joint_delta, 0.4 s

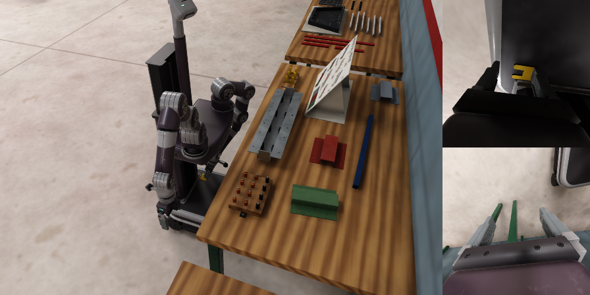R joints 82 27 -2 119 0 35 -82, 112 -543 768, 0 -1 -100, 0 100 -1, 94. L joints 54 112 68 46 20 -39 111, -36 138 276, -27 0 -96, -1 -100 1, 68. Torso joints 498. Base. Camera 601 -1171 1855, -28 68 -68, 93 36 -2

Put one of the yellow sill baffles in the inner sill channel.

R500502491504500503500500 L493564470500480468533497 T498 B500500500
